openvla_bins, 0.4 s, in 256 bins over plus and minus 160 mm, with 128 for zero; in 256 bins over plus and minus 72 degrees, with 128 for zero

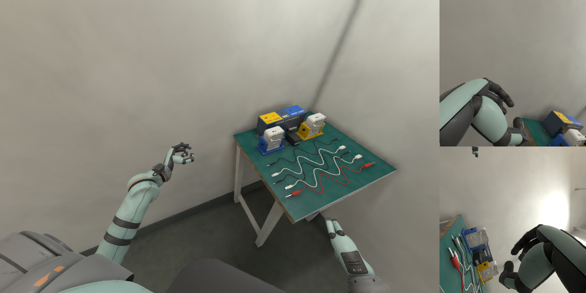R 296 214 426, 27 -19 94, -37 -92 -8, 6, tips 14 26 90, 15 53 91, 5 36 63. L -97 17 573, 91 -18 38, 40 68 -62, 12, tips 14 -22 91, 15 -56 92, 5 -36 62. Base. Head 22 41. Camera 1391, -4 -69 -72

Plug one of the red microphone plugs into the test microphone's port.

128 128 128 128 128 128 19 128 128 128 128 128 128 128 128 128 128 128 128 128 128 128 37 128 128 128 128 128 128 128 128 128 143 38 154 128 128
